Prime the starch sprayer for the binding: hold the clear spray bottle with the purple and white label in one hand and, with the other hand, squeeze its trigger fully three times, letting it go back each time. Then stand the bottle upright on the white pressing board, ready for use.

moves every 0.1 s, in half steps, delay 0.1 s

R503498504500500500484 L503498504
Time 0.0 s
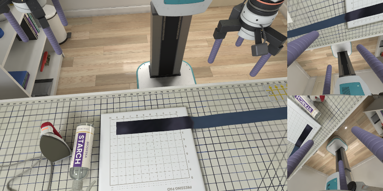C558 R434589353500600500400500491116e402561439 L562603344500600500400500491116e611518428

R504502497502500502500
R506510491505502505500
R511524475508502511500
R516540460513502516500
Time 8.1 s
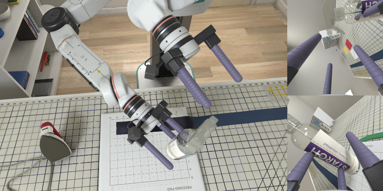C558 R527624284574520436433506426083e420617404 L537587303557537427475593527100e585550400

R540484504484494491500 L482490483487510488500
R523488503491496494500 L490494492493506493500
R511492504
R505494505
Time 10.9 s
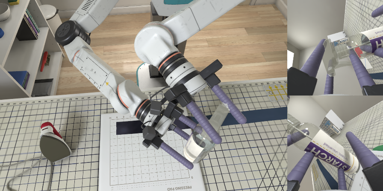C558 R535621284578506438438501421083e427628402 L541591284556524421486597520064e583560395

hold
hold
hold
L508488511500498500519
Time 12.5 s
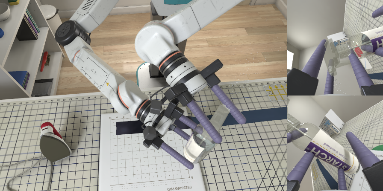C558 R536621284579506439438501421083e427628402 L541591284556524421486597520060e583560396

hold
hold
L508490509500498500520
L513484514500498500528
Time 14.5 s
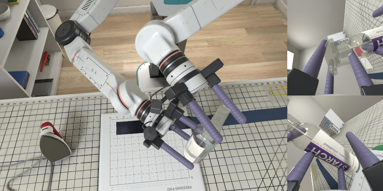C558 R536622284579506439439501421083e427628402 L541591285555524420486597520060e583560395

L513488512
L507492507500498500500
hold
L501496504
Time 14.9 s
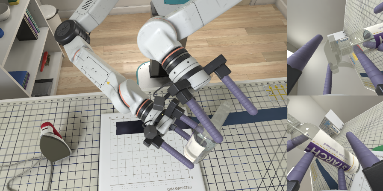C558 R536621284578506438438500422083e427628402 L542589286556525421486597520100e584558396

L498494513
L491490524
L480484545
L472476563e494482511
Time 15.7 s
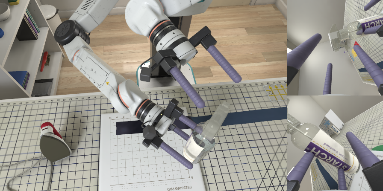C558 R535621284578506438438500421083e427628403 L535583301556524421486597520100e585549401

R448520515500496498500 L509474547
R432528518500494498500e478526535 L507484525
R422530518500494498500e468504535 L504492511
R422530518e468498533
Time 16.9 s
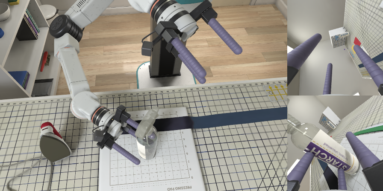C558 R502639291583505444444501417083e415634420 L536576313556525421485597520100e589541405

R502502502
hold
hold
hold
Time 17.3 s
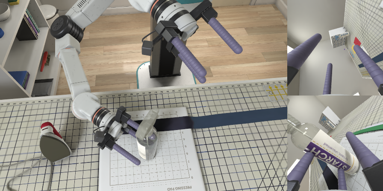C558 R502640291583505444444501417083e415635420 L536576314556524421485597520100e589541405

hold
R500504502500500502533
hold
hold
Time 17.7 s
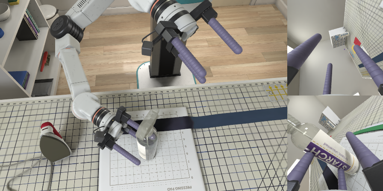C558 R502640291583505444444501417083e415635419 L536576313556524421485597520100e589541405

hold
R501496504
R497494507
R489492508
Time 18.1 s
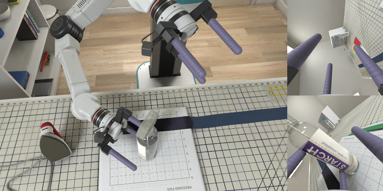C558 R501641291583506444444500417116e415635420 L536576313556525421485597520100e589541405

R473492516
R457490527
R444480538
R438470545e459460539
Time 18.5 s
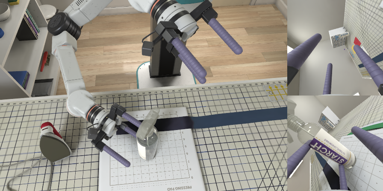C558 R495640294583506444444501417116e411633424 L536576313556525421485597520100e589541405

R436454548e456448544
R440440545e461448540
R449438539e466444535
R457442531e475450528
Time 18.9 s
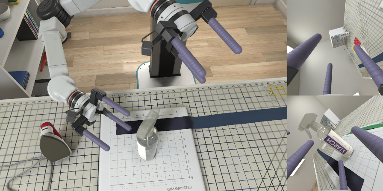C558 R481631304583506444444500417116e401622434 L536576314556524421485597520100e589541405

R477464519e488472513
hold
hold
hold
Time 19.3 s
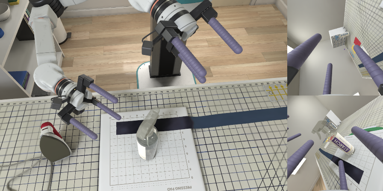C558 R475624308583506444444500417116e397614439 L536576314556524421485597520100e589541405

hold
hold
R501498504
hold
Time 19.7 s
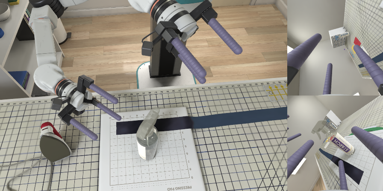C558 R475624308583506444444500417116e397615439 L536576313556525421485597520100e589541405

R500498502
hold
hold
hold
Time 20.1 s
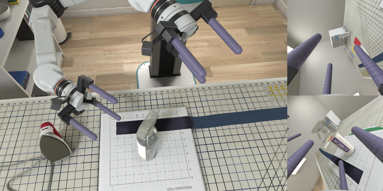C558 R475624308583506444444500417116e397615439 L536576313556525421485597520100e589541405

hold
hold
hold
hold
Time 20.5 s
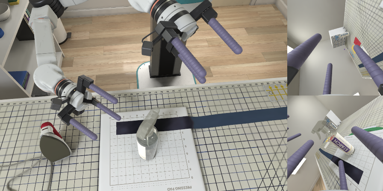C558 R475624308583506444444500417116e397615439 L536576313556525421485597520100e589541405

hold
hold
hold
hold
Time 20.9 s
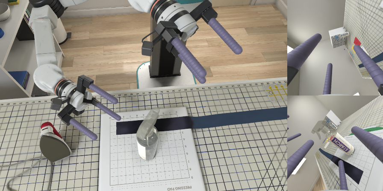C558 R475624308583506444444500417116e397615439 L536576313556525421485597520100e589541405

hold
hold
hold
hold
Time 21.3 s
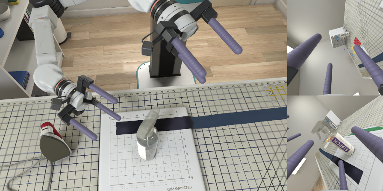C558 R475624308583506444444500417116e397615439 L536576313556525421485597520100e589541405

done
